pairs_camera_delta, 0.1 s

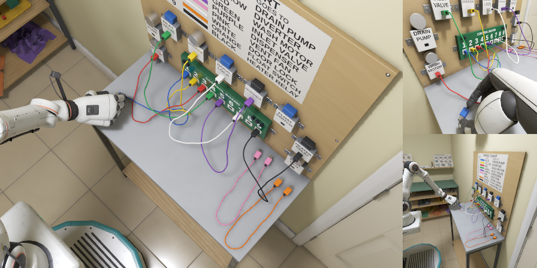R -315 -139 1484, 10 -29 95, 99 12 -7, 17, tips 21 40 177, 21 93 178, 9 61 105, -14 57 94, -30 56 85. Base. Camera 1368, -1 -38 -92

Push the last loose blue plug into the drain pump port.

position x=+3 y=+2 z=-1 rotation rx=+0.0 ry=-3.6 rz=-8.4 grip=+1 thumb thumb_x=+0 thumb_y=+0 thumb_z=+0 index index_x=+0 index_y=+0 index_z=+0 middle middle_x=+0 middle_y=+0 middle_z=+0 little little_x=+0 little_y=+0 little_z=+0 | base forward=+0 left=+0 turn_left=+0.0
